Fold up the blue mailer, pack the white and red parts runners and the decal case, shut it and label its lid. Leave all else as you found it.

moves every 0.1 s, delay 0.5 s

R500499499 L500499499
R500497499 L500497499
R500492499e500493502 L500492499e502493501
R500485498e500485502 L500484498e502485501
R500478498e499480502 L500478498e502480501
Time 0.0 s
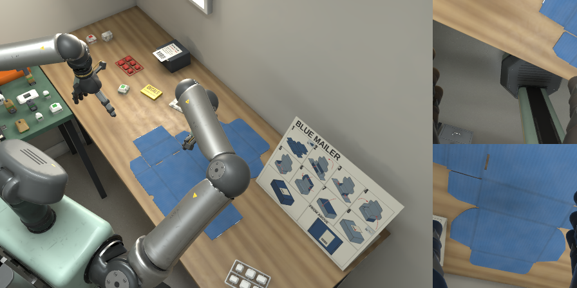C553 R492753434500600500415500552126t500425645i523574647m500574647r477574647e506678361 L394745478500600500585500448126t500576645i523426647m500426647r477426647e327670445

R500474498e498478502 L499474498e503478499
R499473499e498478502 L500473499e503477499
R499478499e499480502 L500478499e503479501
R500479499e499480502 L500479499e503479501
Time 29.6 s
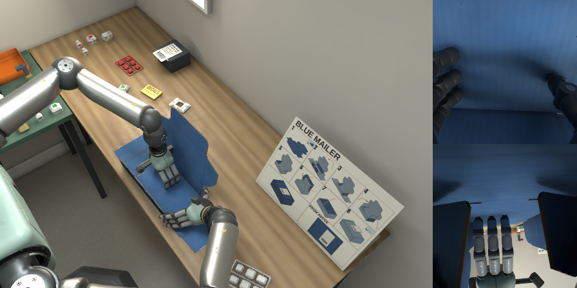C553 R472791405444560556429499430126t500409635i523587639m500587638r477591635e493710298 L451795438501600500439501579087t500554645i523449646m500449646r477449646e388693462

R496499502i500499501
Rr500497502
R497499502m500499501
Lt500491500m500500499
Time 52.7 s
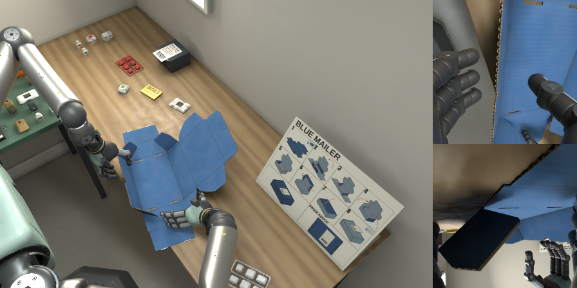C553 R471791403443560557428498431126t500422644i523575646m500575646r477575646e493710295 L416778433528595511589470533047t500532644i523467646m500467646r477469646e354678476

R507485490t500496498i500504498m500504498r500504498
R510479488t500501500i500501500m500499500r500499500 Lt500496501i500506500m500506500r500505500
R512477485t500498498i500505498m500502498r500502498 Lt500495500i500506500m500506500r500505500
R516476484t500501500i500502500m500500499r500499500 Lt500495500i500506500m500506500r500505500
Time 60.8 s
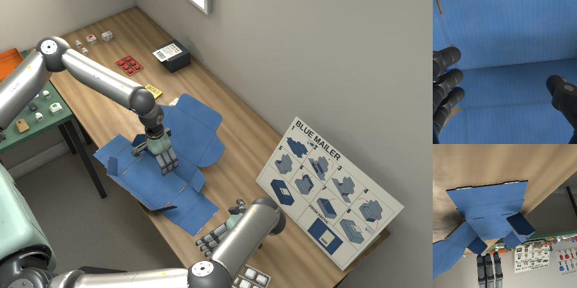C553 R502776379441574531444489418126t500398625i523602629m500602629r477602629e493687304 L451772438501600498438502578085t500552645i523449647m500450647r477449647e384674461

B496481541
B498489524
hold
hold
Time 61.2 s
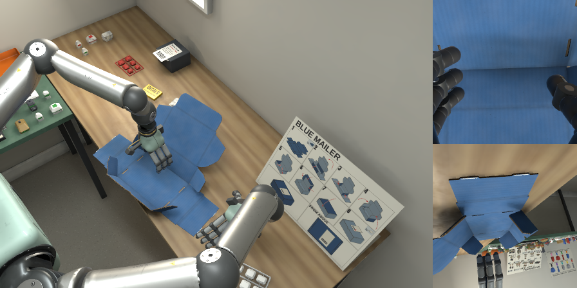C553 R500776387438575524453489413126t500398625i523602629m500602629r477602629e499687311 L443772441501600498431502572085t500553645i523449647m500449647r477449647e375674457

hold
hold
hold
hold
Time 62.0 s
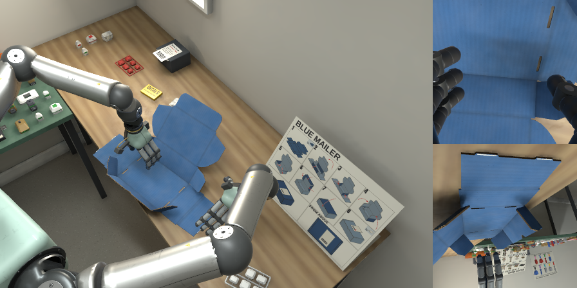C553 R497776397435575517464489407126t500398625i523602629m500602629r477602629e505687322 L434772444501600499422502563085t500553645i523449647m500449647r477449647e364674451

R495514501500501500500 L502534503500501499500
R495517503 L502541504
R495517503499501500500 L502539503500501499500
R493516502499501500500 L501533502
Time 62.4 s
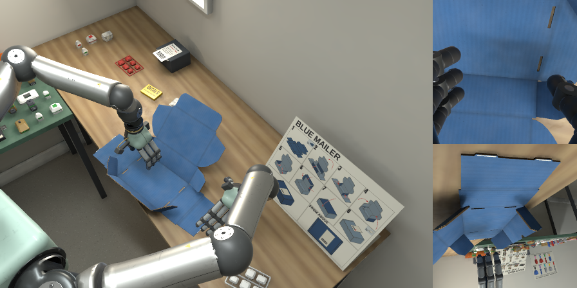C553 R497776397435574517464489407126t500398625i523602629m500602629r477602629e505687322 L434772444501600499422502563085t500553645i523449647m500449647r477449647e364674451

R492515502500501500500 L499526501
R491515503 L499518500e505509499
R491516505 L499513499
R489517509 L499511499
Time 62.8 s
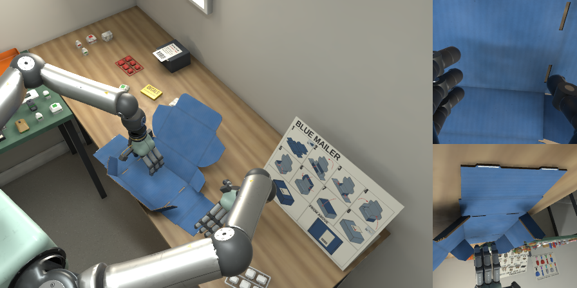C553 R496782398435574517463489408126t500398625i523602629m500602629r477602629e505690322 L435786445501600498423502564085t500553645i523449647m500449647r477449647e366681452

R486517513 Lt500498501i500499500
R481511517
R477504520 Lm500498500
R476500520 Lt500497501
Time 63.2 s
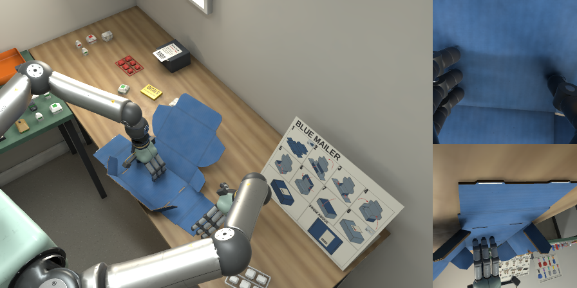C553 R493789399435574517462489408126t500398625i523602629m500602629r477602629e505695324 L436796445502600499423502564086t500554644i523449647m500449647r477449647e369688452

R474500520 Lt500496502i500498500
R474499520501499501500 Lm500498500
R475499519503498502500 Lt500495502
R482498514503498502500 Lm500498500
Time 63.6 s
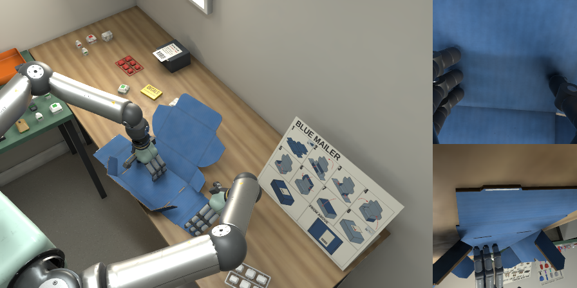C553 R486795405435574517462489408126t500398625i523602629m500602629r477602629e503700329 L436796445501600499423501564087t500555644i523450646m500450647r477449647e370688451

R486497507503498502500 Lm500498500
R489493497505498501500t500499499 Lt500495501
R488491489507499501500
R487492488508501502500 Lt500495501
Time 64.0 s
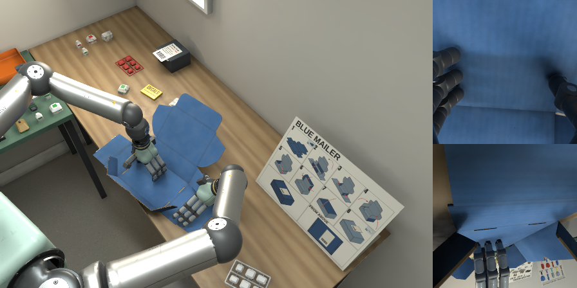C553 R475795414434573517463489408126t500398625i523602629m500602629r477602629e501702334 L436796445501600500423501564087t500554645i523449646m500450646r477449646e370688451

R486496492508504502500
R485500498508509503500 Lt500494501m500498501
R485501503507514504500i500498501m500498501r500498501 Li500498501
R487500507504515505500t500503503
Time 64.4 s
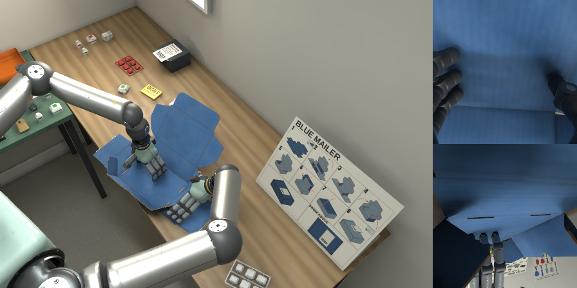C553 R469793415432571520466494406126t500397625i523602629m500602629r477602629e502704334 L436795445501600500423500564087t500554645i523449646m500449646r477448646e371688451

R491499508501513505500t500508506i500496503m500496503r500496503
R496499506499509504500t500518513i500493506m500493506r500492506 Lt500494501
R498498503498505503500t500528516i500487509m500487509r500486510 Lm500498500
Rr500484511 Lt500493501
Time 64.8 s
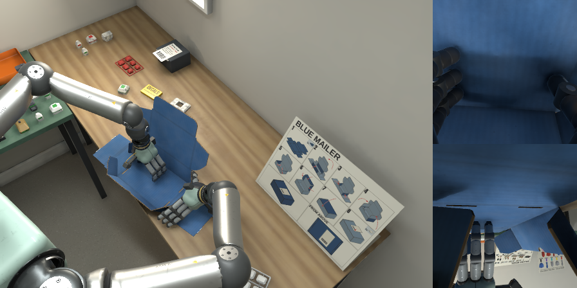C553 R464792413433565535457504410126t500397624i523602629m500602629r477602629e506707320 L436795445501600500423500564087t500554645i523449646m500449646r477448646e371688451

R497500500t500523511i500487507m500487507r500481511
Rt500522510i500485505m500485505r500481508
R497501500t500515507i500488504m500488504r500482507
R497502499t500507505i500496501m500494502r500493503 Lt500493501i500499500m500498500
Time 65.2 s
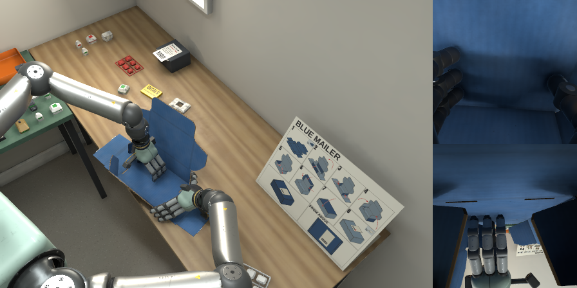C553 R462791415435560547442501418126t500404630i523597633m500596633r477600631e506713312 L436795445501600500423501564087t500554645i523449647m500449647r477449646e370688451

Rt500500501i500504498m500499501r500502499
R497502499t500497500i500508497r500504499
R498502499t500498499i500505498m500501500r500503499
R499501499t500494497i500506498m500506498r500505498 Lt500493501
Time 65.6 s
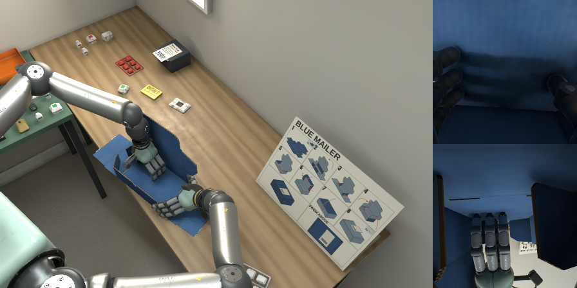C553 R462790416435559548441501419126t500419639i523579642m500581641r477582640e506713311 L436795445501600500423501564087t500553645i523449647m500449647r477449647e370688451

R500501499499499500500t500503502i500502499m500502499r500499500
Rt500516508i500495503m500494503r500492504 Lt500492501
R500500499t500532512i500486506m500485506r500484507
Rt500535511i500484506m500483506r500483507
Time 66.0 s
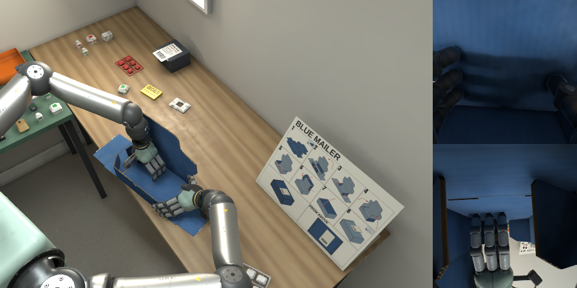C553 R462790415435560548441501419126t500415638i523582641m500581641r477584640e507713310 L436795445501600500423501564087t500553645i523448647m500449647r477449646e370688451

R498501498t500533510i500486506m500484506r500484507 Lm500499500
R498501498t500533509i500488504m500480507r500482507 Li500501500
R498501497t500533509r500481507
Rt500532509i500493502m500481507
